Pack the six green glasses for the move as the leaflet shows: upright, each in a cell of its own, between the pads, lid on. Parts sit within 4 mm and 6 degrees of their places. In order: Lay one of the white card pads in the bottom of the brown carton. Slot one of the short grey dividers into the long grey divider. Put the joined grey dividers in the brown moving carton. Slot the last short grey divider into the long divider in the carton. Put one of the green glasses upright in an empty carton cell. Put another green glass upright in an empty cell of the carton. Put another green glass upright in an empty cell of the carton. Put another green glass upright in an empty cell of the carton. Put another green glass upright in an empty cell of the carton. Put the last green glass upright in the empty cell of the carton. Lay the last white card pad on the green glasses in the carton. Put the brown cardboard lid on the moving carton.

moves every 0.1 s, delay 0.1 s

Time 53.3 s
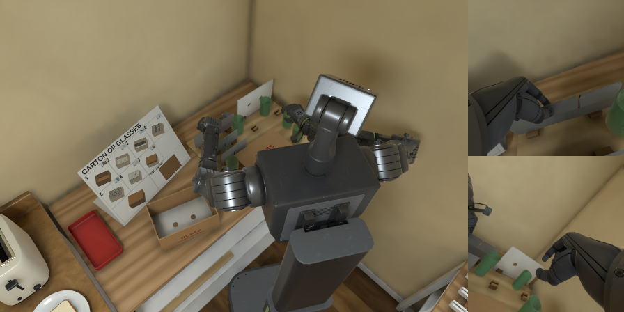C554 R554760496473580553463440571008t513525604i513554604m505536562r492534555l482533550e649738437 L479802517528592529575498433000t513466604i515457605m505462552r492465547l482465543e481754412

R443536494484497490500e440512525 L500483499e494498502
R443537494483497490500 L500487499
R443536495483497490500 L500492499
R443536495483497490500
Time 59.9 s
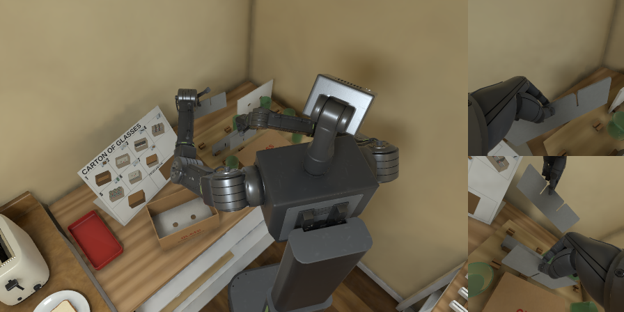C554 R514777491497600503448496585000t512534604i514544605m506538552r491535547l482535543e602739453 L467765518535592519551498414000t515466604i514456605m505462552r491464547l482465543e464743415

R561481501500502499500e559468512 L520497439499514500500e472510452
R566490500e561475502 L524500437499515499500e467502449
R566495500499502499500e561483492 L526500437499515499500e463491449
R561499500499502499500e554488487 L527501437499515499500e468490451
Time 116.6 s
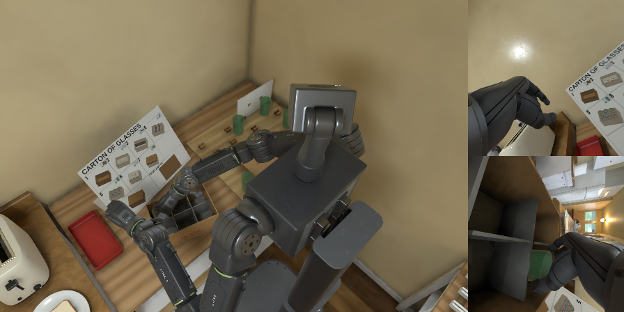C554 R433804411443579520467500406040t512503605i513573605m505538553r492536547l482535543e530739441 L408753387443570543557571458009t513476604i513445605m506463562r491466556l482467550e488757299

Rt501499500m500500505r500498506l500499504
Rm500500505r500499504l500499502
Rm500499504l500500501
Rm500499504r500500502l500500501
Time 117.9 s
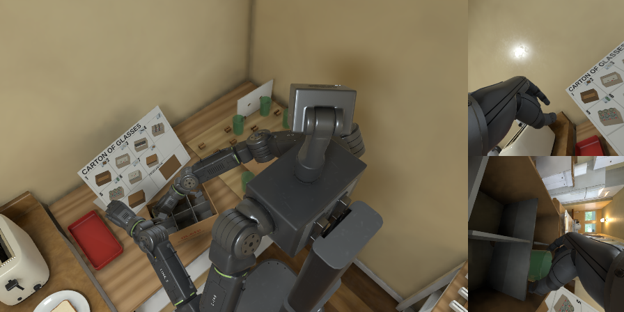C554 R433804411443579520467500406043t513501605i513577606m505536562r492534555l482533550e530739441 L408753387443570543557571458009t513476604i513445605m506463562r491466556l482467550e488757299

hold
hold
hold
Re503508495
R501499499e506515490
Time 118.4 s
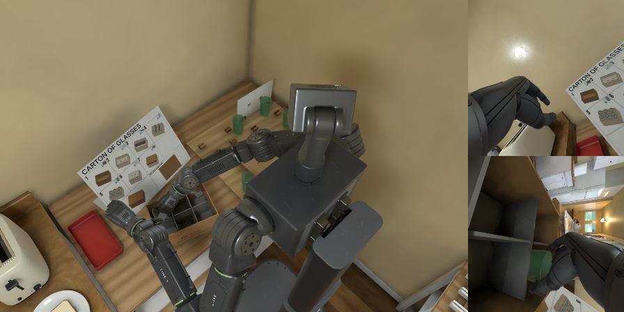C554 R433804411443579520467500406043t513501605i513577606m505536562r492534555l482533550e530739441 L408753387443570543557571458009t513476604i513445605m506463562r491466556l482467550e488757299

Re509520485
Re509520482
Re509519480
Re507517480
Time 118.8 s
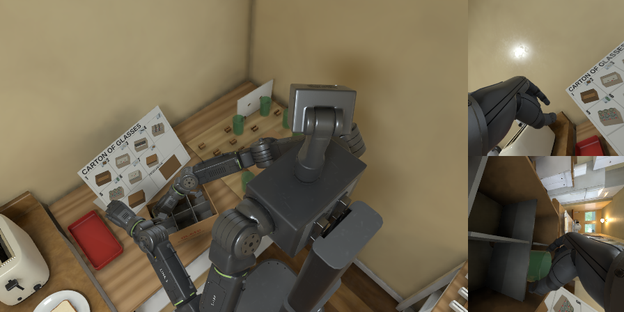C554 R433803411443580520467500406043t513501605i513577606m505536562r492534555l482533550e533744438 L408753387443570543557571458009t513476604i513445605m506463562r491466556l482467550e488757299

R502500501
hold
hold
hold
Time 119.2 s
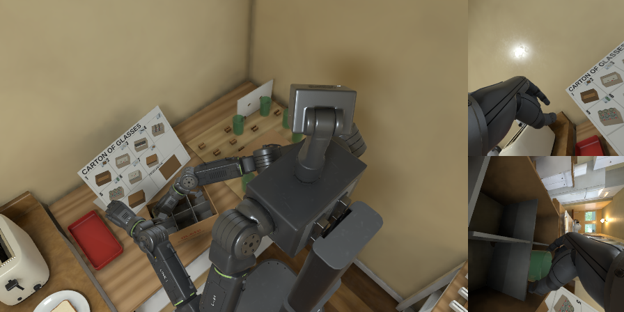C554 R433804411443580520467500406043t513501605i513577606m505536562r492534555l482533550e535749433 L408753387443570543557571458009t513476604i513445605m506463562r491466556l482467550e488757299

R502495500
R502491500
R502485500e500496510
R503479501e502497512
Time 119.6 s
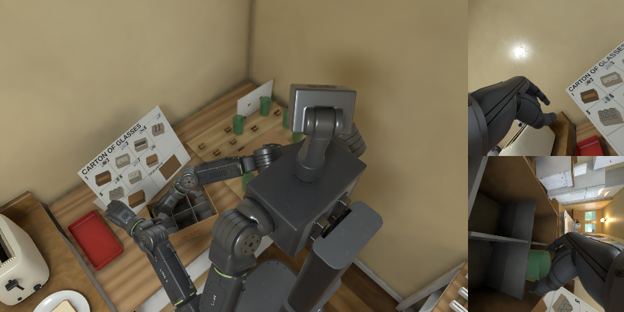C554 R433802411443579520467500406043t513501605i513577606m505536562r492534555l482533550e535749433 L408753387443570543557571458009t513476604i513445605m506463562r491466556l482467550e488757299

R508475504500501500500
R514473509499502500500
R522475516499504500500
R531480522499506499500
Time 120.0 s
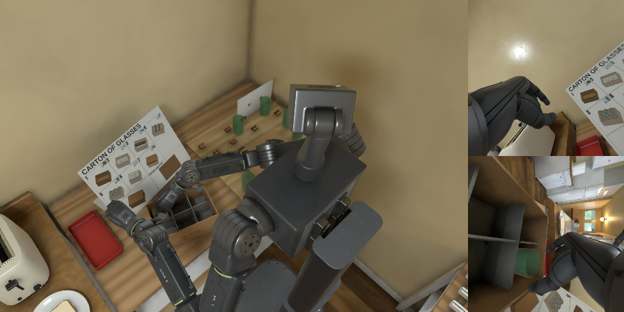C554 R436794413443580521465500406043t513501605i513577606m505536562r492534555l482533550e538749439 L408753387443570543557571458009t513476604i513445605m506463562r491466556l482467550e488757299

R541487529499508499500
R549494534499510498500
R553498538498510498500
R555501540498511498500
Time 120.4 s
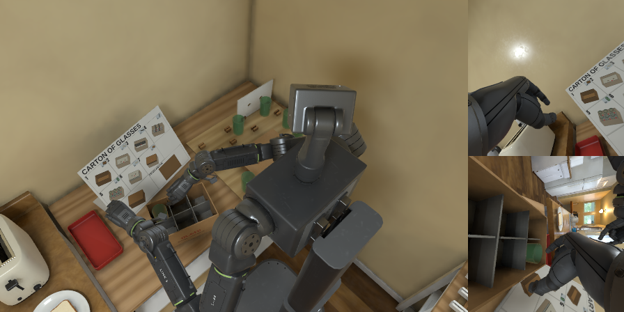C554 R449790422446580525456499410043t513501605i513577606m505536562r492534555l482533550e551752448 L408753387443570543557571458009t513476604i513445605m506463562r491466556l482467550e488757299

R556501540498511499500
R556501540499511499500
R556501540499511498500
R556502540499511498500
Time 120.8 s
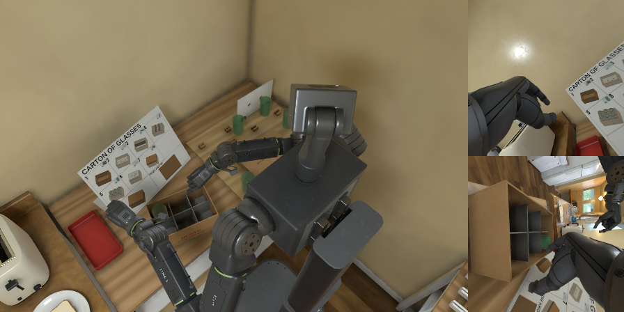C554 R468790436451582530445498416043t513501605i513577606m505536562r492534555l482533550e571755456 L408753387443570543557571458009t513476604i513445605m506463562r491466556l482467550e487757299

R556502541498511498500
R556502541498511498500e557489510
R555501541498511498500
R555501540499511498500
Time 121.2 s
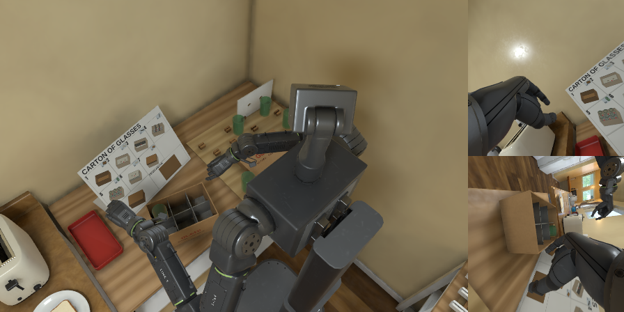C554 R486790449456583534435497424043t513501605i513577606m505536562r492534555l482533550e590752461 L408753388443570543557571458009t513476604i513445605m506463562r491466556l482467550e487757299

R555501540499511499500
R555501540499511499500
R555501540499511499500
R555501540499511498500
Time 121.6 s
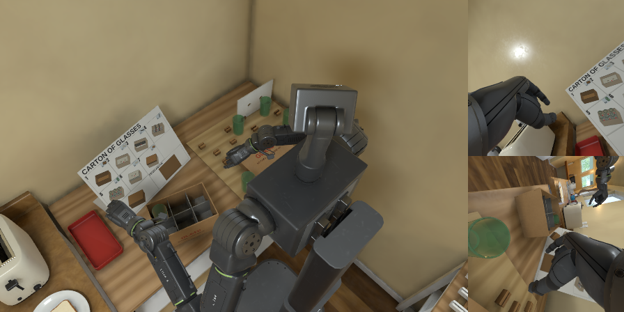C554 R505791463462584538426497433043t513501605i513577606m505536562r492534555l482533550e609745463 L408753388443570543557571458009t513476604i513445605m506463562r491466556l482467550e487757299

R555501540499511498500
R555501540499511498500
R555501540499511498500
R554501540499511498500
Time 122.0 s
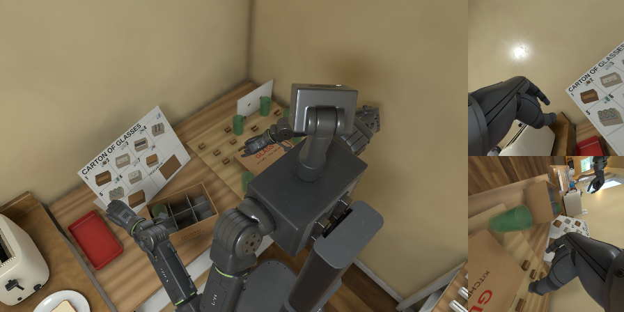C554 R524791476469586541418497443043t513501605i513577606m505536562r492534555l482533550e624732464 L408753388443570543557571458009t513476604i513445605m506463562r491466556l482467550e487757299

R554501540499511498500
R554500540499511499500
R554500540499511499500
R555500540499511498500
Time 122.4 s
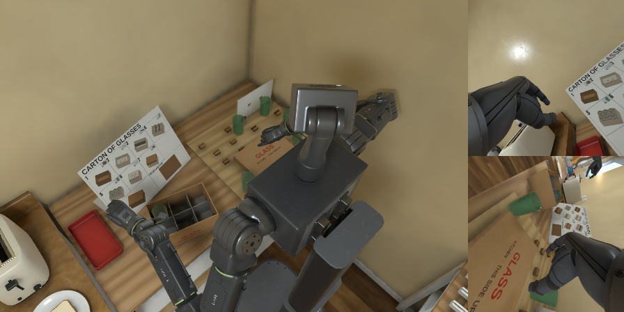C554 R543792489475587543411498454043t513501605i513577606m505536562r492534555l482533550e633717465 L408753388443570543557571458009t513476604i513445605m506463562r491466556l482467550e487757299

R555500540499511498500
R555501540498511498500
R554501539498511499500
R551500537499511499500
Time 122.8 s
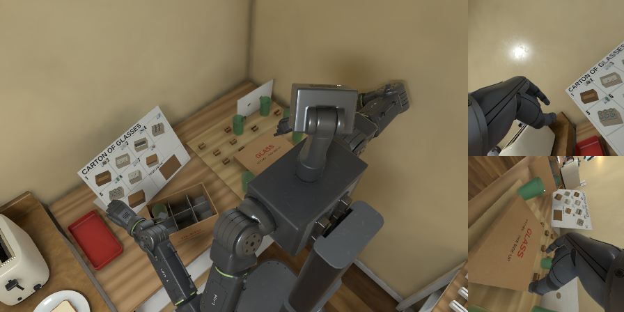C554 R561792503483588544406499465043t513501605i513577606m505536562r492534555l482533550e638706464 L408753388443570543557571458009t513476604i513445605m506463562r491466556l482467550e487757299

R538499528500508499500
R525498519500505499500
R515499510500503499500
R511499507500503500500
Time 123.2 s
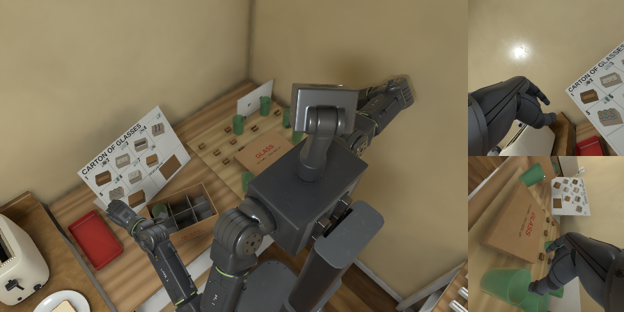C554 R574792512487589544404499474043t513501605i513577606m505536562r492534555l482533550e639701464 L408753388443570543557571458009t513476604i513445605m506463562r491466556l482467550e487757299

R510500506
R510499506500502500500e503503496 Le499500500
R511499506500502500500
R514499507500503499500
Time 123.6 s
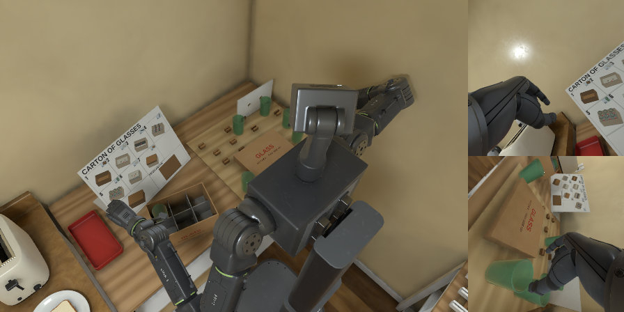C554 R577793514488589544403499476043t513501605i513577606m505536562r492534555l482533550e639700464 L408753388443570543557571458009t513476604i513445605m506463562r491466556l482467550e487757299

R515499508
hold
R504499502
R501499500500501500500
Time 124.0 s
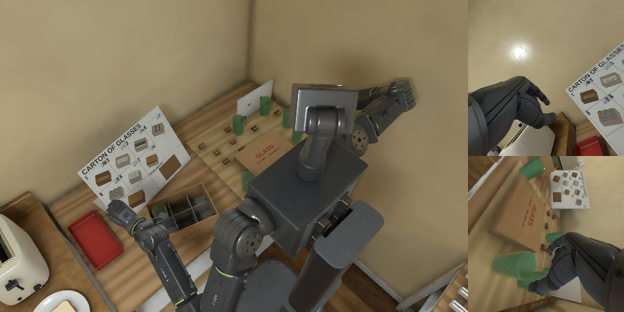C554 R581793517490589544402500478043t513501605i513577606m505536562r492534555l482533550e640702462 L408753388443570543557571458009t513476604i513445605m506463562r491466556l482467550e487757299

R500499499
hold
hold
hold
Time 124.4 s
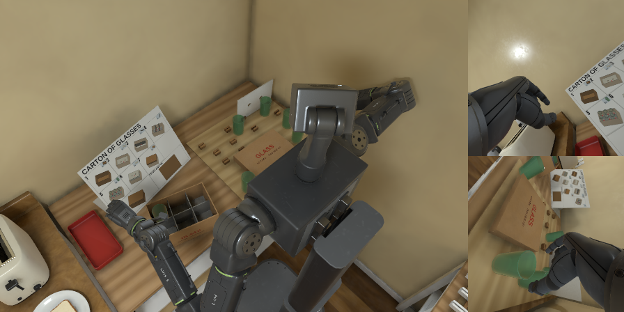C554 R581793517490589544402500479043t513501605i513577606m505536562r492534555l482533550e640702462 L408753388443570542557571458009t513476604i513445605m506463562r491466556l482467550e487757299

hold
hold
R499499498
R498499498
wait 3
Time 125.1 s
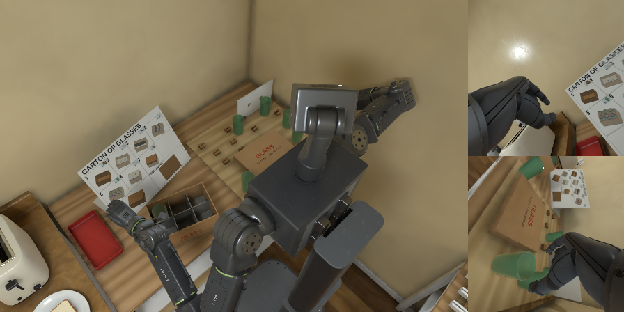C554 R581792517490589544402500479043t513501605i513577606m505536562r492534555l482533550e640702462 L408753388443570543557571458009t513476604i513445605m506463562r491466556l482467550e487757299

R501503499t500497500i500503500
R501507499t500496500i500504500
R500514499501499500500i500504500
R499520498
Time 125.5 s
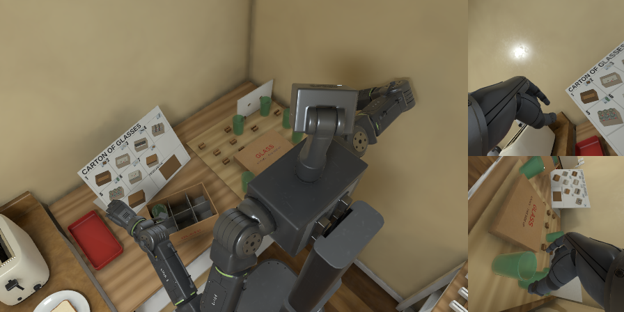C554 R581793517490589544402500479047t513499605i513580606m505536562r492534555l482533550e640702463 L408753388443570543557571458009t513476604i513445605m506463562r491466556l482467550e487757299

R499524498
R499523498
R499518498
R499511498
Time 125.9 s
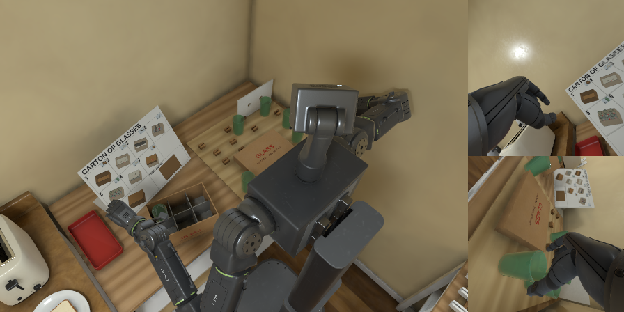C554 R581801517490589544402500478050t513497605i513582606m505536562r492534555l482533550e640713460 L408753388443570543557571458009t513476604i513445605m506463562r491466556l482467550e487757299

R500505499
hold
hold
R500499499
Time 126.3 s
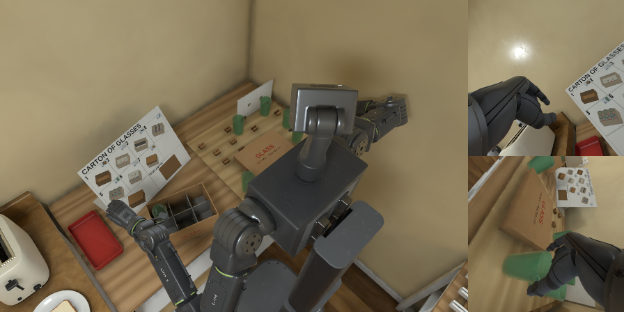C554 R580804517490589544402500478050t513497605i513582606m505536562r492534555l482533550e640716459 L408753388443570542557571458009t513476604i513445605m506463562r491466556l482467550e487757299

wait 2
Rt500505500i500496500
hold
Ri500496500
Rt500504500i500496500
Rt500504500i500496500
Rt500504500i500496500
Rt500499500i500496500
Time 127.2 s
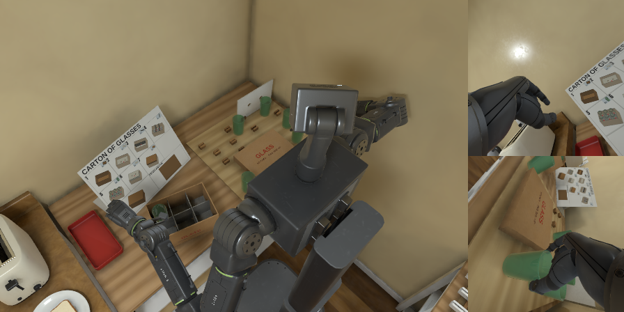C554 R580804517490589544402500478039t513504605i513575606m505536562r492534555l482533550e640716459 L408753388443570543557571458009t513476604i513445605m506463562r491466556l482467550e487757299

Ri500496500
Ri500496500
Ri500496500
Ri500500499
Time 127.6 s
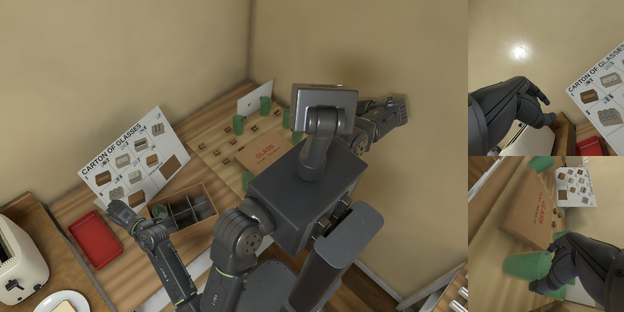C554 R580804517490589544402500478039t513502605i513571606m505536562r492534555l482533550e640716459 L408753388443570543557571458009t513476604i513445605m506463562r491466556l482467550e487757299

Rt500506501i500496500m500500499l500500499
Rt500512500i500491499m500500497r500500497l501500498
Rt500515500i501487499
Rm500500497l501500498
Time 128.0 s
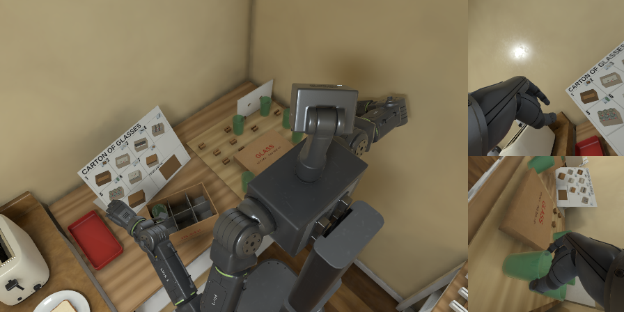C554 R580804517490589544402500478036t513504605i513570605m505537561r492534554l482533549e640716459 L408753388443570543557571458009t513476604i513445605m506463562r491466556l482467550e487757299

Rt500513499i501486498m500500497r500500498l501500498
Rr500500498
Rm500500497r500500498l500500498e503508493
Rr500500498l500500498e504516488
R500499498e505523482
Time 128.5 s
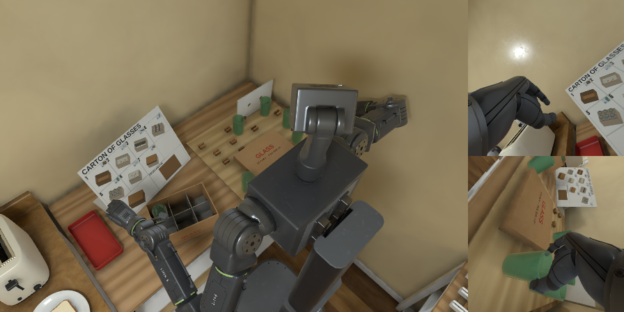C554 R580804517490589544402500478036t513504605i512569605m505537556r492534551l483533546e640717459 L408753388443570542557571458009t513476604i513445605m506463562r491466556l482467550e487757299

Rt501514500m500500498r500500498l500501498e504527479
Re502532476
Re499534475
R501499499t500514499i501487499m500501498r499501499l500501499
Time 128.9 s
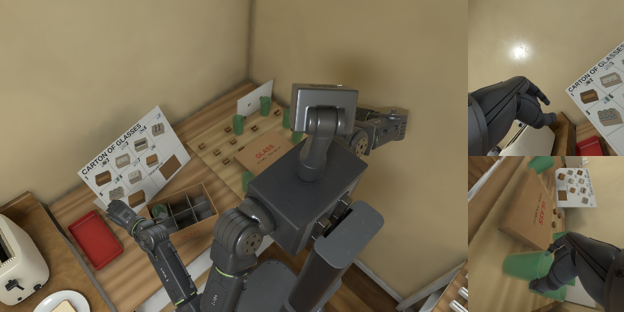C554 R580804517490589544403500478036t513504605i512568605m505537554r492534549l482533544e641725452 L408753388443570542557571458009t513476604i513445605m506463562r491466556l482467550e487757299

Re498514489
hold
hold
Rr500501499l500501499
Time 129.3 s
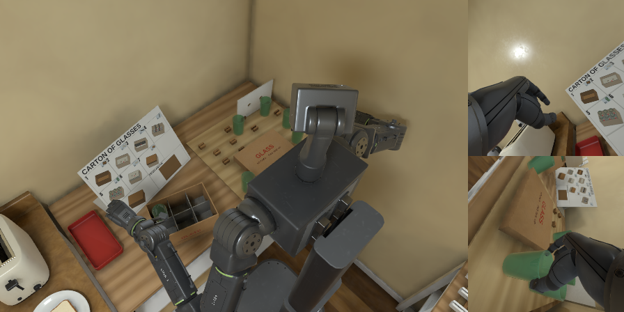C554 R580804517490589544402500478036t513505605i512569605m505538553r491535548l482534543e640732447 L408753388443570543557571458009t513476604i513445605m506463562r491466556l482467550e487757299

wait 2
R501496499
R501493499
R501484500
R500476499
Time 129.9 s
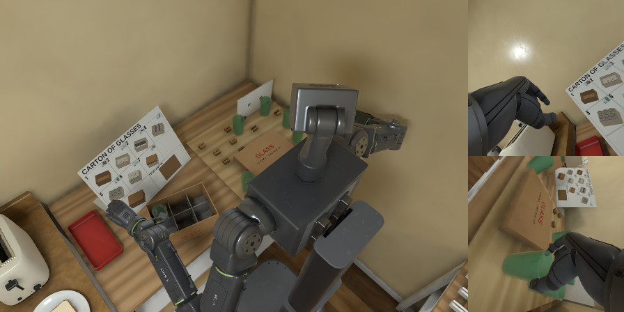C554 R581803517490589545402500478036t513505604i512569605m505538553r491536547l482535543e641732447 L408753388443570542557571458009t513476604i513445605m506463562r491466556l482467550e487757299

R498466496
R496459492500499500500t499513500r500501500
R490458485500497500500
R483461477500495500500
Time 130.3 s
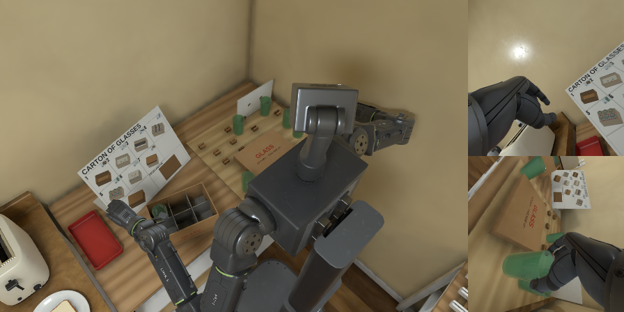C554 R580792516490589545403500478036t513505605i512569605m505538553r492536547l482535542e644724448 L408753388443570543557571458009t513476604i513445605m506463562r491466556l482467550e487757299

R475469466500492500500e510479498
R469476457500491500500
R464482451500489500500e504496496
R461485447499488501500e501502497
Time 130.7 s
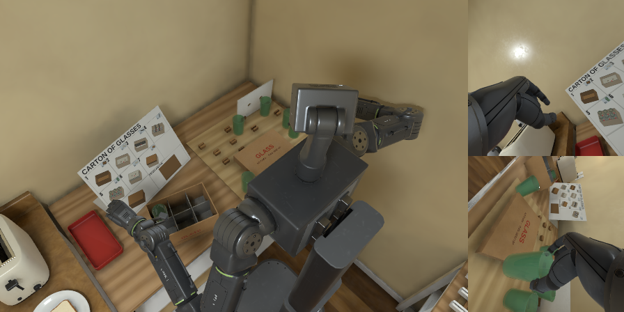C554 R571782505487589544405501470036t512505605i512569605m505538553r492536547l482535542e648717447 L408753388443570542557571458009t513476604i513445605m506463562r491466556l482467550e487757299

R460487446499488501500
R460488445499488501500
R460488445500488500500
R459488444500487500500
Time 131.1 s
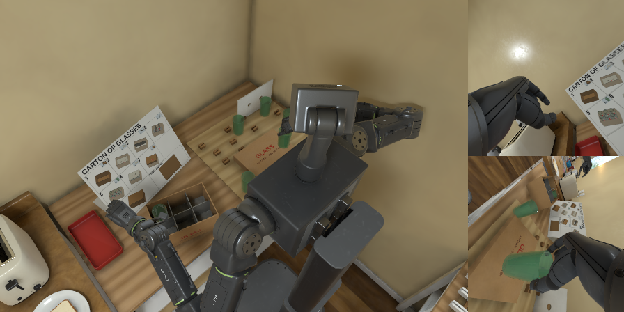C554 R557778487481589541410500457036t512505605i512569605m505538553r492536547l482535542e648716447 L408753388443570542557571458009t513476604i513445605m506463562r491466556l482467550e487757299

R457489445500487501500
R457490447499488501500e478507525
R456492451499488501500e474538512
R453494452499488501500
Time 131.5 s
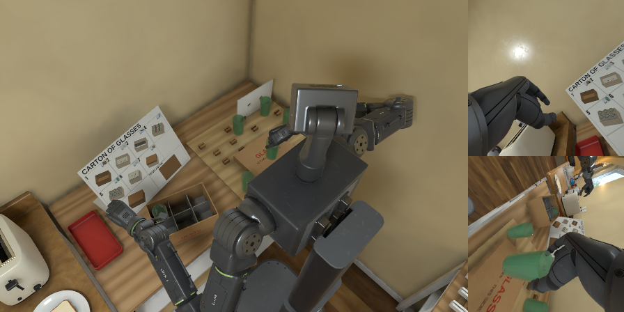C554 R543774470475589538417501445036t512505605i512569605m505538553r492536547l482535542e643714456 L408753388443570542557571458009t513476604i513445605m506463562r491466556l482467550e487757299

R449496453500487501500
R446497454500487501500
R444497456500487500500
R444497457500487500500
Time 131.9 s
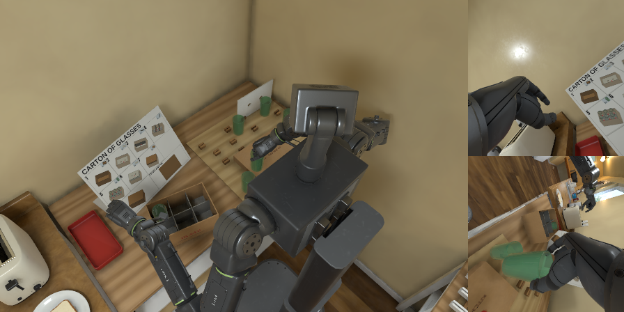C554 R526773455470589534425500434036t512505605i512569605m505538553r492536547l482535542e631736456 L408753388443570542557571458009t513476604i513445605m506463562r491466556l482467550e487757299

R444497458500487500500
R445498460500488501500
R444498463500488501500
R442498466500488501500e430515500
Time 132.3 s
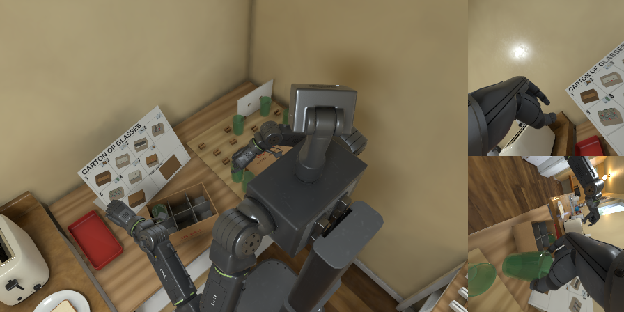C554 R506773441466589530435501424036t512505605i512569605m505538553r492536547l482535542e607752455 L408753388443571542557571458009t513476604i513445605m506463562r491466556l482467550e487757299

R440498470499488501500e429506502
R438499473499488501500e430495508
R438499476500488501500e431490506
R438499477500488501500
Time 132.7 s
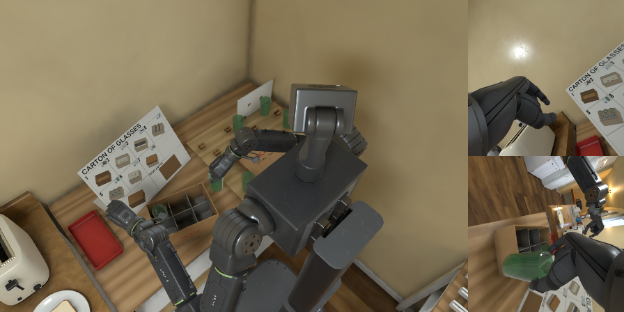C554 R485773431462589525446500416036t512505605i512569605m505538553r492536547l482535542e584756456 L408753388443570542557571458009t513476604i513445605m506463562r491466556l482467550e487757299

R438498477500488501500
R440498477499488501500e436481493
R445498480499489501500e443478494
R453498483500491501500
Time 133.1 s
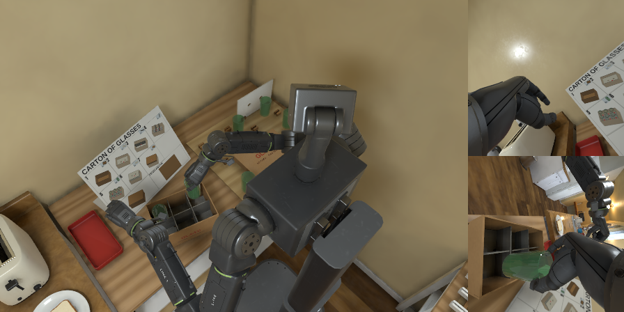C554 R463773424459589519459501409036t512505605i512569605m505538553r492536547l482535542e561752456 L408753387443570542557571458009t513476604i513445605m506463562r491466556l482467550e487757299

R465499488500494501500
R476499491500496501500
R487499495
hold
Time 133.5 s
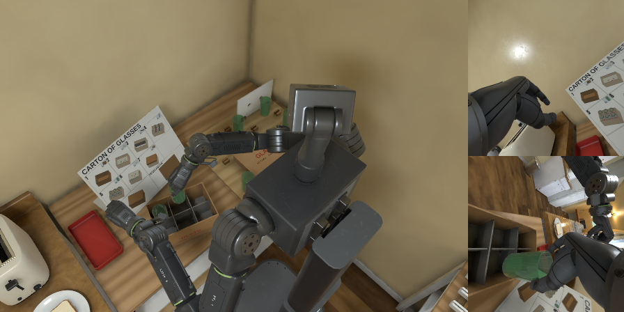C554 R452773420458589516466501406036t512505605i512569605m505538553r492536547l482535542e547746453 L408753387443571543557571458009t513476604i513445605m506463562r491466556l482467550e488757299

hold
hold
hold
hold
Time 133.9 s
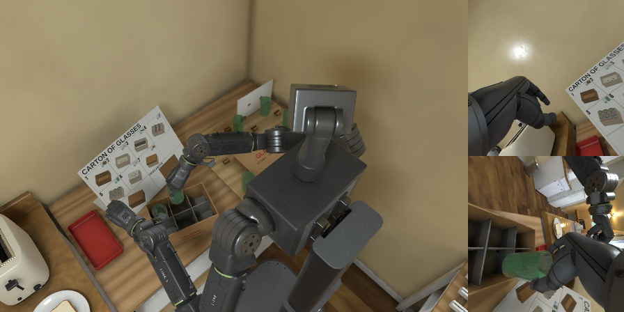C554 R450773419457589516467500406036t512505605i512569605m505538553r492536547l482535542e545745452 L408753387443570543557571458009t513476604i513445605m506463562r491466556l482467550e488757299

R502499501
R503499501
R503499501
hold
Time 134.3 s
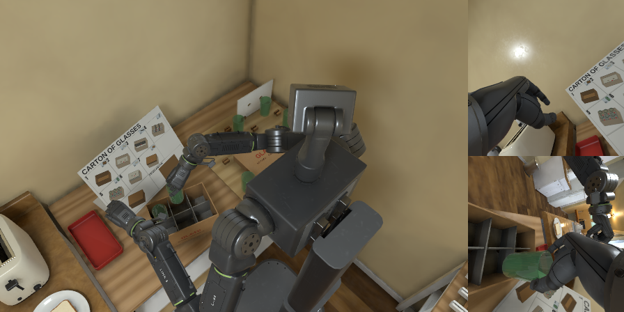C554 R450773420457589516466500406036t512505605i512569605m505538553r492536547l482535542e545745452 L408753387443570543557571458009t513476604i513445605m506463562r491466556l482467550e487757299

hold
hold
R502502500
R502506500
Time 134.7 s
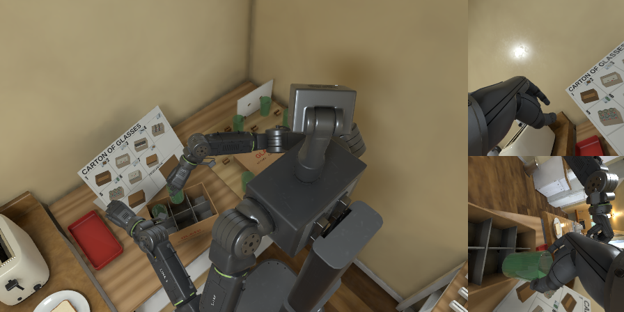C554 R450773420457589516466500406036t512505605i512569605m505538553r492536547l482535542e545745452 L408753387443570543557571458009t513476604i513445605m506463562r491466556l482467550e487757299

R502515499500499501500
R502522499
R502531499
R502536499
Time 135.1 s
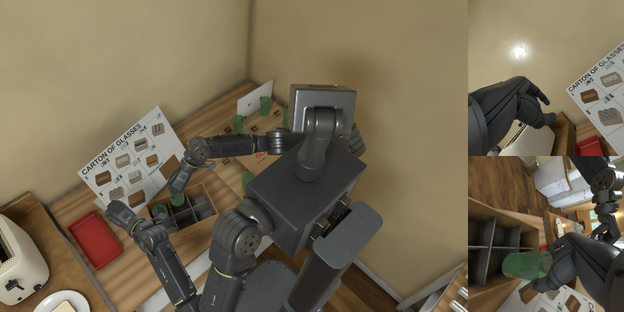C554 R450779420456589515467500406036t512505605i512569605m505538553r492536547l482535542e546747451 L408753387443570543557571458009t513476604i513445605m506463562r491466556l482467550e487757299

R502540499500500501500
R502541499
R502539500
R502536500
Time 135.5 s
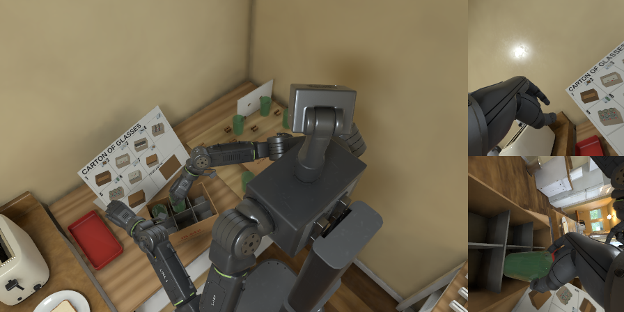C554 R450792419456588515467500405036t512505605i512569605m505538553r492536547l482535542e548750448 L408753387443571543557571458009t513476604i513445605m506463562r491466556l482467550e487757299

R502528500
R502521500
R502512499
R502507499
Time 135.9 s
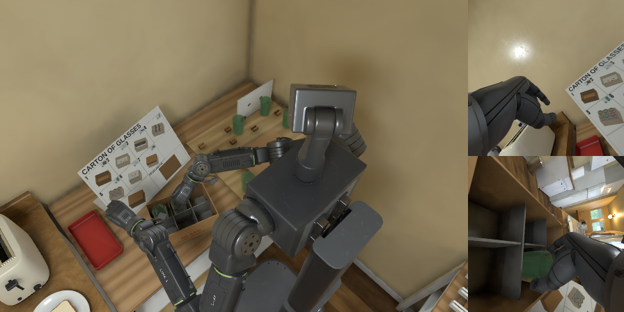C554 R450802419456588515467500405036t512505605i512569605m505538553r492536547l482535542e548753444 L408753387443571543557571458009t513476604i513445605m506463562r491466556l482467550e487757299

hold
hold
hold
Rt499510500i501490499
Rt500503500i501497500
